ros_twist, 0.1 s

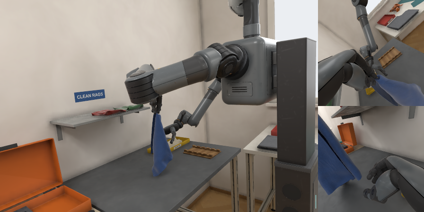R 546 12 122, -43 61 -67, 81 58 1, 24, tips 17 26 124, 25 67 124, 6 67 124, -14 68 121. L 502 130 328, 8 -10 -99, -2 99 -10, 0, tips 14 -40 124, 24 -50 124, 6 -51 126, -13 -48 121. Base. Camera -295 928 502, 69 -71 -13, -72 -69 -8

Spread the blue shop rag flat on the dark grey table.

right_twist: {linear: {x: 0.000, y: 0.000, z: 0.000}, angular: {x: 0.00, y: 0.00, z: 0.00}}
right_gripper: {position: 0.024}
right_thumb: {thumb_x: 0.000, thumb_y: 0.000, thumb_z: 0.000}
right_index: {index_x: 0.000, index_y: 0.000, index_z: 0.000}
right_middle: {middle_x: 0.000, middle_y: 0.000, middle_z: 0.000}
right_ring: {ring_x: 0.000, ring_y: 0.000, ring_z: 0.000}
left_twist: {linear: {x: -0.003, y: -0.003, z: -0.001}, angular: {x: -0.01, y: -0.31, z: -0.16}}
left_gripper: {position: 0.000}
left_thumb: {thumb_x: 0.000, thumb_y: 0.000, thumb_z: 0.000}
left_index: {index_x: 0.000, index_y: 0.000, index_z: 0.000}
left_middle: {middle_x: 0.000, middle_y: 0.000, middle_z: 0.000}
left_ring: {ring_x: 0.000, ring_y: 0.000, ring_z: 0.000}
cmd_vel: {linear: {x: 0.000, y: 0.000}, angular: {z: 0.00}}
